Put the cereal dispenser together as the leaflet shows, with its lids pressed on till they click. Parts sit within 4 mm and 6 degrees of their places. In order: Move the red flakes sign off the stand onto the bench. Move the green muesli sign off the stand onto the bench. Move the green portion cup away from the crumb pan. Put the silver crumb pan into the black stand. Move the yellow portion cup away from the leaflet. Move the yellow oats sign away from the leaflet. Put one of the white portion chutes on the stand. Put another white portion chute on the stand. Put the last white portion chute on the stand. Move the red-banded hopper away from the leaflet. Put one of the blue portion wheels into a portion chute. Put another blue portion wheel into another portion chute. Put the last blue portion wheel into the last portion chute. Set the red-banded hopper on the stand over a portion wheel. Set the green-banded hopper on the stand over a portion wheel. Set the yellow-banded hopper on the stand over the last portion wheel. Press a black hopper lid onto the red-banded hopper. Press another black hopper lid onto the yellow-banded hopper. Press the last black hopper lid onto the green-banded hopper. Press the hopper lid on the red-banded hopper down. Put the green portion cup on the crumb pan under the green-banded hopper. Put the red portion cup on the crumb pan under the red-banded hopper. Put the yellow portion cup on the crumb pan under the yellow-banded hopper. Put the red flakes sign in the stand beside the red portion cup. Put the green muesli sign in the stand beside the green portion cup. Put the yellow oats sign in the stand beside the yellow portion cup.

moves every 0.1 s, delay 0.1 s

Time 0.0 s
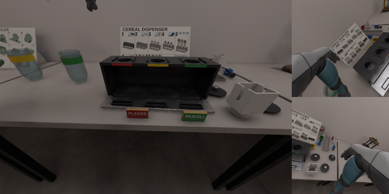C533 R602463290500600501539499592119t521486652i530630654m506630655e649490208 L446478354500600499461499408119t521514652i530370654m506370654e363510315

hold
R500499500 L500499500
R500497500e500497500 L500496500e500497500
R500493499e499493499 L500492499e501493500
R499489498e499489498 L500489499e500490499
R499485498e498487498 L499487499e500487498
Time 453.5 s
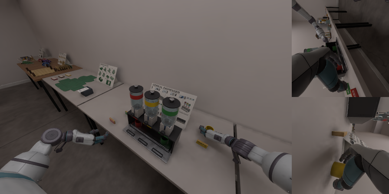C533 R625660375535550579408500540074t521511653i530605655m505605655e654581223 L420649359535551579409500541067t522486653i530399655m505398655e367630220

Rt500503500i500499500m500498500
Rt500506500i500496500m500495500
hold
Rt500505500i500496500m500495500
Rt500504500i500495500m500495500
Rt500504500i500495500m500494500
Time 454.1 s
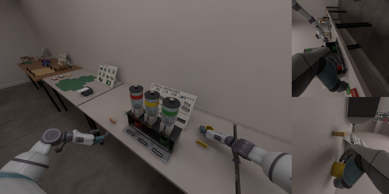C533 R625660375535550579408500540063t521517653i530601655m505600655e654581223 L420649359535551579409500541067t522486653i530399655m505398655e367630220

Rt500503500i500495500m500494500
Rt500503500i500495500m500494500
Rt500503500i500495500m500494500
Rt500499500i500494500m500499500
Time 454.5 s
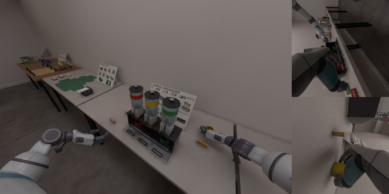C533 R625660375535550579408500540053t522520653i530595655m505593655e654581223 L420649359535551579409500541067t522486653i530399655m505398655e367630220

Ri500494500
Rt500501500i500499500m500498499
Rt500509499i500497499m501496499
Rt501515499i500494499m501495499
Rt501517498i500492498m500494499
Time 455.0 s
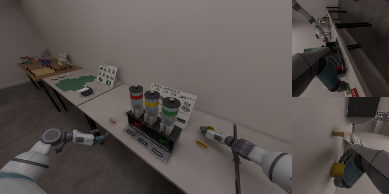C533 R625660375535550579408500540052t521519653i530591655m505591655e654581223 L420649359535551579409500541067t522486653i530399655m505398655e367630220

Rt501515498
Rt501515498i500490498m500493498
hold
hold
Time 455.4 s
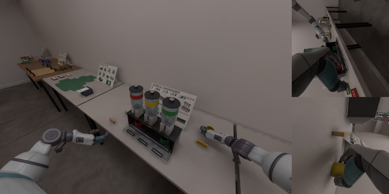C533 R625660375535550579408500540050t522521653i530591654m506591655e654581223 L420649359535551579409500541067t522486653i530399655m505398655e367630220

R500488500
R498476498
R488468488
R476471476
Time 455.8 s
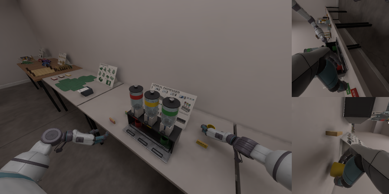C533 R624654374535550579408500540050t522521653i530591654m506591654e655578222 L420649359535551579409500541067t522486653i530399655m505398655e367630220

R467477467
R463484463
R462490460500500503500
R462491459500501506500
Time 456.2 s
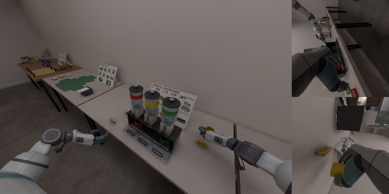C533 R608645358534551579409499540050t522521653i530591654m506591654e657581206 L420649359535551579409500541067t522486653i530399655m505398655e367630220

R464490457500502508500
R466490456501503510500
R469489454502503512500e495509458
R472489454503503512500e496503458
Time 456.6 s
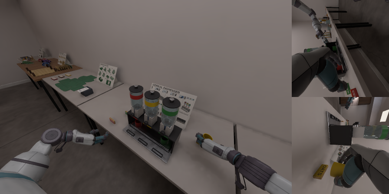C533 R595641341531554578411488544050t522521653i530591654m506591654e655587193 L420649359535551579409500541067t522486653i530399655m505398655e367630220

R476489458504503511500e494502460
R479491462505503509500e492504462
R482492466505502508500e491505464
R482494468505502508500e489507466
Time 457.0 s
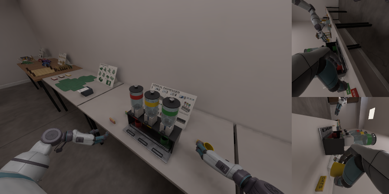C533 R585636324526554580416472546050t522521653i530591654m506591654e653587176 L420649359535551579409500541067t522486653i530399655m505398655e367630220

R484494470506502507500e488507467
R483494470506502506500e487507467
R475494468507503506500e484512468
R465493467509503506500e481516472
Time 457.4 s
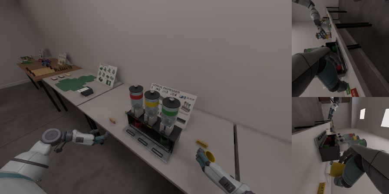C533 R578633310523551583421460546050t522521653i530591654m506591654e649589162 L420649359535551579409500541067t522486653i530399655m505398655e367630220

R455495475511503506500e475532480
R447498488511504505500e465553490
R444504503509504503500
R445505515508503500500
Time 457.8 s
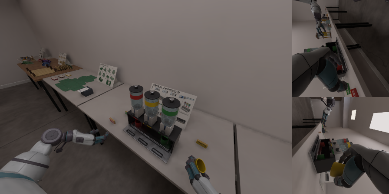C533 R558631302524540588427447544050t522521653i530591654m506591654e638603154 L420649359535551579409500541067t522486653i530399655m505398655e367630221

R448508523505503498500e456564528
R450509528503503497500e461555539
R451509531500502495500e466547549
R452509532497502493500e468540556
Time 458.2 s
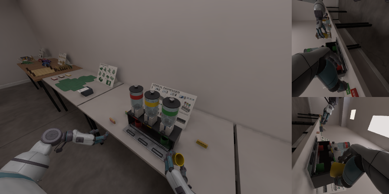C533 R537634312530533590428447544049t522521653i530591654m506590654e619630164 L420649359535551579409500540067t522486653i530399655m505398655e367630221

R452509533493502491500e470534563
R452508533491502490500e469528569
R452508533488502489500e466523574
R453508533485502489500e461519575
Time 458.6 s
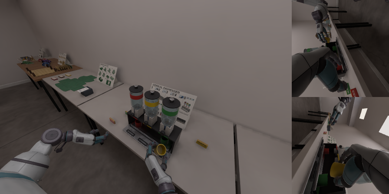C533 R515639328540537584423464553049t522521653i530591654m506590654e600648197 L420649359534551579409500540067t522486653i530399655m505398655e367630220

R455508534484502489500e456514575
R458508535484502489500
R462509538484502489500
R467510541485501491500
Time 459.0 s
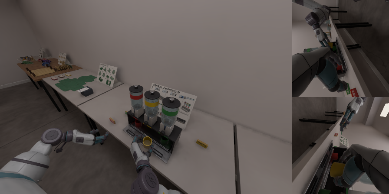C533 R499642341549546574421487560049t522521653i530591654m506590654e586652220 L420649359534551579409500540067t522486653i530399655m505398655e367630220

R484512539490501495500e475493544
R504512535
R515511527
R516507519
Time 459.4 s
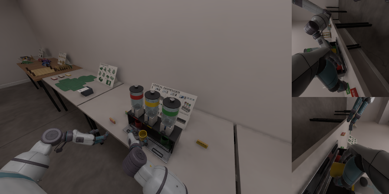C533 R495648356554550568422501562049t522521653i530591654m506590654e574650239 L420649359535551579409500540067t522486653i530399655m505398655e367630220

R510504511
hold
hold
hold
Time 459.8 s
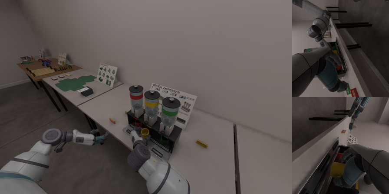C533 R498649360553551568421500562049t522521653i530591654m506590654e576649241 L420649359535551579409500541067t522486653i530399655m505398655e367630220

R501500500
R501500500
hold
hold
hold
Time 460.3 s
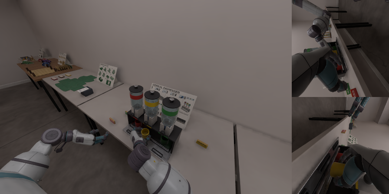C533 R498649360553551568421500562049t522521653i530591654m506590654e576649241 L420649359535551579409500541067t522486653i530399655m505398655e367630220

R507501508499500500500
R514502517498500501500
R520503525497500502500
R521504526496500503500e513489515
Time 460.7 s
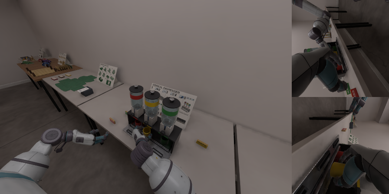C533 R502650365553552567421500562049t522521653i530591654m506590654e577648242 L420649359535551579409500541067t522486653i530399655m505398655e367630221

R517505522496500503500
R511505515
R505505507
R502504502
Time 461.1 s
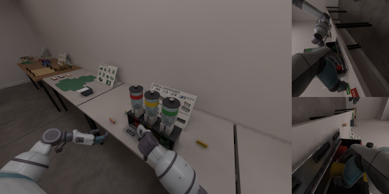C533 R508652373551557565421500562049t522521653i530591654m506590654e581645247 L420649359535551579409500541067t522486653i530399655m505398655e367630220

R501504500
R500505500
R500506500
R500507499
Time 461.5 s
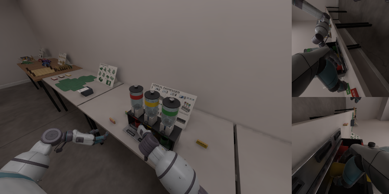C533 R508654373551556565421500562049t522521653i530591654m506590654e581645246 L420649359535551579409500541067t522486653i530399655m505398655e367630220

R500506499
R499504500
R500502500
R500501500
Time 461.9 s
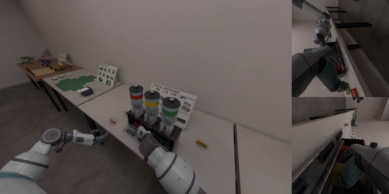C533 R508656373551556565421500562049t522521653i530591654m506590654e581645245 L420649359535551579409500541067t522486653i530399655m505398655e367630220

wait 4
R499501500
hold
hold
hold
Rt501508499i500496500m500497500
Rt501500500i500499500m500499500
Rt500499500i500501500m500501500
hold
Rt500499500i500501500m500501500
Ri500501500m500501500
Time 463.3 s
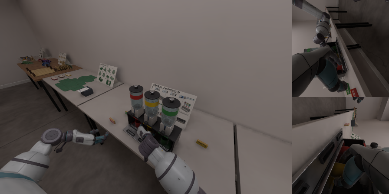C533 R508657373551557565421500562053t521519653i530592655m505592655e581646245 L420649359535551579409500541067t522486653i530399655m505398655e367630220

Rt500496500i500506500m500506500
Rt500493500i500509500m500510500
Rt500495500
Rt500499500
hold
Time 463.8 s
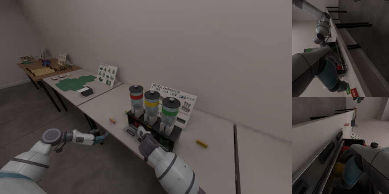C533 R508657373551556565421500562068t521513653i530601655m505601655e581646245 L420649359535551579409500541067t522486653i530399655m505398655e367630220

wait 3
Lt500501500i500498500m500501500
Lt499507501i498491501m501514494
Lt500516501i496486501m501536475
Lt500522499i493478499m502543454
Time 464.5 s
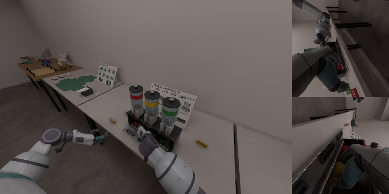C533 R508657373551556565421500562067t521514653i530601655m505602655e581646245 L420649359535551579409500541070t521490654i529393655m506407651e367630220

Lt501519498i494481497m502530449
Lt500513497m502512465
Lm501502486
Lm501501495
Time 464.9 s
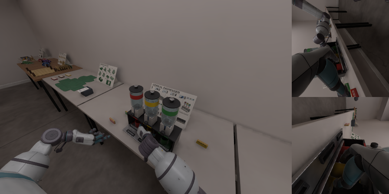C533 R508657373551556565421500562067t521514653i530601655m505602655e581646245 L420649359535551579409500541083t522513652i522374654m508445595e367630220

Lt500501500
Lm500500498
hold
hold
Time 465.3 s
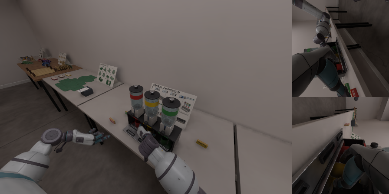C533 R508657373551556565421500562067t521514653i530601655m505602655e581646245 L420649359535551579409500541084t521514652i522374654m509445593e367630220

hold
R493497491 L502497512496502502500t500497501i499504501
R484494480 L504494524492503504500t500493502i499507501
R475492470 L504491533488505506500t500491501i500510500
R471488465e486509489 L503493534484505507500t500489500i500508499
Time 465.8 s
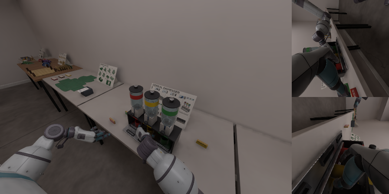C533 R505655369551556565421500562067t521514653i530601655m505602655e579647244 L421648364535556575410499543078t522511653i521380656m509445593e363628229

R472478465500500501500e486507494 L503491533483506509500t500489499
R477468469499500501500 L503492531484506509500t500497500i500497499m500500499
R485458478498501502500 L503492530484506510500t500491501i500506501m500500497
R491449487497501503500 L503493529484505510500t500498500i500501500m500501500
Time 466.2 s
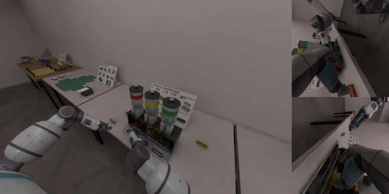C533 R494647355550557565421499561067t521514653i530601655m505602655e574650241 L423646376533575557414500550062t522498653i521387655m509445593e352614257

R496452494497501503500 L503494526486505509500i500501500m500500501e493458558
R497459497497501503500 L502496522489504507500e499465548
R499463499498501503500 L502496520490503507500e506476542
R499464499498501503500 L503496519491503506500e511482540
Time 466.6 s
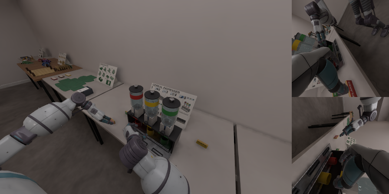C533 R491628350548562562422498562067t521514653i530601655m505602655e568648247 L423644386526589538417500556059t522496653i521388655m509446593e350598282

R500468499498501503500 L502498520492503506500e514488538
R500467500498500503500 L502497521492503506500
R500465500498501503500 L503500522492503506500
R500454500497501504500e491479534 L504505528493503506500
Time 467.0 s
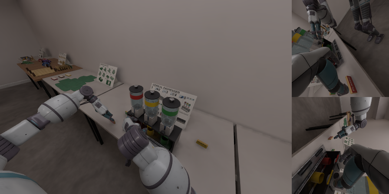C533 R491614350545565561422496562067t521514653i530601655m505602655e563645255 L424643394519595525420500560060t522496653i521388655m509445593e356593298

R500446499496501505500e505463550 L504511527494503506500
R501443500496501506500e518450559 L503516516
R502444500496501507500e523443559 L502516505
R504442498495501507500e524438554 L500509499
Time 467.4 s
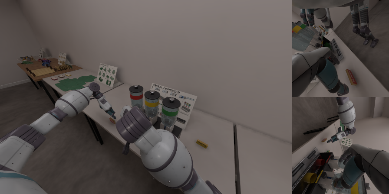C533 R490590349541572557423493564067t521514653i530601655m505602655e567626279 L424649403513598515422501563060t522496653i521388655m509445593e368597311

R507442496495501507500e527435546
R514445496495502507500e533435537
R524450496495502507500e541438526
R534455495495501508500e552441513
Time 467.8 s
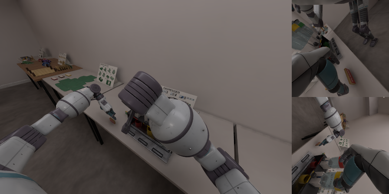C533 R494567347534579551425490565067t521514653i530601655m505602655e581599296 L425650404513598516422500563060t522496653i521388655m509445593e369597311

R542462492495501508500e562446499
R549472490495501508500e571453484
R554480489495502508500e570466472
R556489490495502509500e558489465
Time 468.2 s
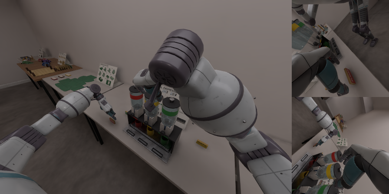C533 R509554344527584547427487567067t521514653i530601655m505602655e601583294 L425650404513598516422500563060t522496653i521388655m509445593e368597311

R557495490494501509500e546508461
R557499490494501508500e539517459
R557499490495501507500
R557501490495502507500
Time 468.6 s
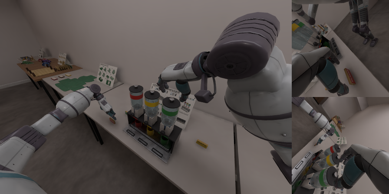C533 R531551339518590540429483569067t521514653i530601655m505602655e621583279 L424650404513598516422500563060t522496653i521388655m509445593e368597311

R558501490495502507500
R557501490496501507500 L500500500
R557500490496501507500
R557501490496502507500e521510459
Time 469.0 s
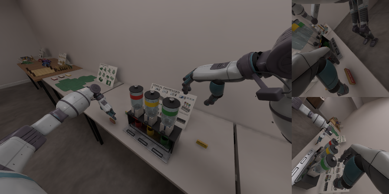C533 R555551335508593535432480571067t521514653i530601655m505602655e635588260 L424650404513598516422500563060t522496653i521388655m509445593e368597311

R556500489496502507500e518509461
R555501490495501506500e516506462
R556500490496501505500e515502463
R556501489496501505500e513502465
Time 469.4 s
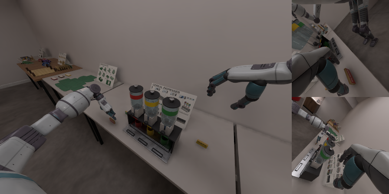C533 R581551329498596529436477573067t521514653i530601655m505602655e644592239 L424650404513598516422500563060t522496653i521388655m509445593e368597311

R556501488496501506500
R555499488497501505500
R554500486497501504500
R552499482497501504500
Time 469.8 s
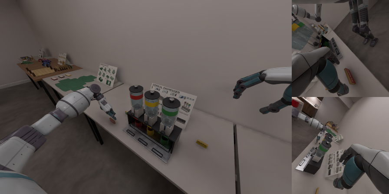C533 R602551325491596525438475575067t521514653i530601655m505602655e648593228 L424650404513598516422500563060t522496653i521388655m509445593e368597311

R542496478497501504500e507497475
R520495473497501503500e505499479
R501493473
R490495477498501501500
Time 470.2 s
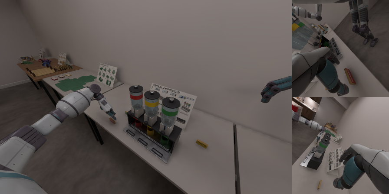C533 R618550315485596522441473576067t521514653i530601655m505602655e651592217 L424650404513598516422500563060t522496653i521388655m509445593e368597311

R489495485
R493499493
hold
hold
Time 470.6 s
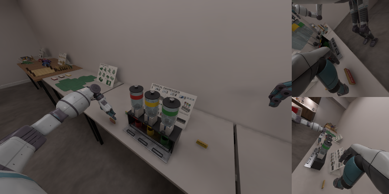C533 R615548308484597521442474577067t521514653i530601655m505602655e652592213 L425650404513598516422500563060t522496653i521388655m509445593e368597311

hold
L498508500500499500500
L497517500
R500500500 L498524500500499500500
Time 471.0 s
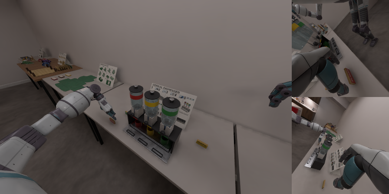C533 R615548308484597521442474577067t521514653i530601655m505602655e652592213 L424652404513598516422500562060t522496653i521388655m509445593e369598310

L499525501
L500522500
L500516500
L500508500
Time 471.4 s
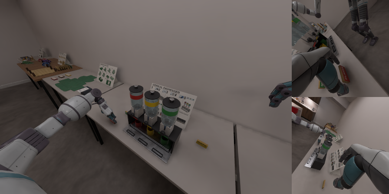C533 R615548308484597521442474577067t521514653i530601655m505602655e652592213 L424661404513598516421500562060t522496653i521388655m509445593e371601310

hold
hold
Lt500497500
Lt500494500i500504500
hold
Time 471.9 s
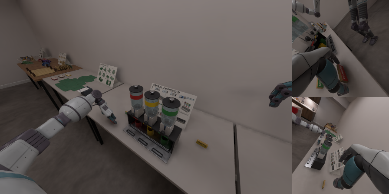C533 R615548308484597521442474577067t521514653i530601655m505602655e652592213 L424663404513598517421500562058t522495653i521388655m509445593e371602310

Lt500494500
Lt500495500i500504500
Lt500495500
Lt500495500i500504500
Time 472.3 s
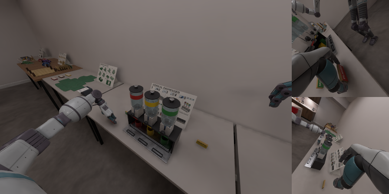C533 R615548308484597521442474577067t521514653i530601655m505602655e652592213 L424663404513598517421500562049t522488653i521393655m509445593e371602310

Lt500496500i500504500
Lt500496500i500504500
Lt500501500i500499500
Lt500496500i500504500m500500499
Lt500490500i501509500m500501496
Lt500486499i501514499
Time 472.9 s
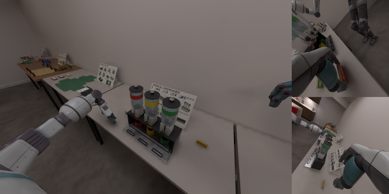C533 R615548308484597521442474577067t521514653i530601655m505602655e652592213 L424663404513598517421500562043t522484653i521397655m509445592e371602310

Lm500500496
Lt501486499i502515499m500500496
Lm500500496
Li501514499m500500496
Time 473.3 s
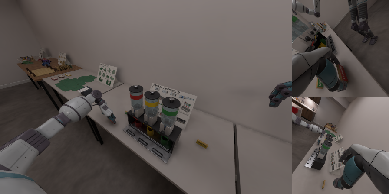C533 R615548308484597521442474577067t521514653i530601655m505602655e652592213 L424663404513598517421500562041t521483653i522398655m509446586e371602310

L500498500m500500496
L500490500
L502479498m500500496
L510472489501500500500
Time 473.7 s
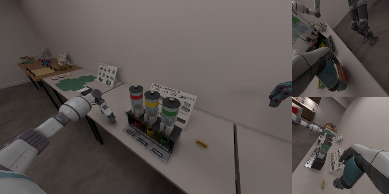C533 R615548308484597521442474577067t521514653i530601655m505602655e652592213 L424658403513598517421500562041t521483653i521398655m509446582e370600309

L520472479502500499500
L529478470504500498500t501485498m500499498e478493480
L534486464506500497500
L537491461507500496500
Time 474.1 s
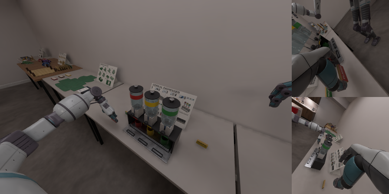C533 R615548308484597521442474577067t521514653i530601655m505602655e652592213 L433649395513597521421497562041t522483653i521398655m509445579e364598305

L537494461508500495500
L538496461508501495500
L539497461508501496500
L540499464507501496500
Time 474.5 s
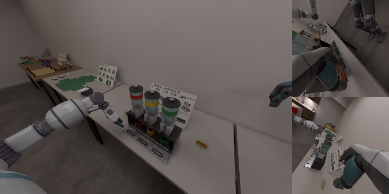C533 R615548308484597521442474577067t521514653i530601655m505602655e652592213 L449647379518593533421494561041t522483653i521398655m509445579e356597294

L539503469505501496500
L534511482503500497500
L527517496
L518517505
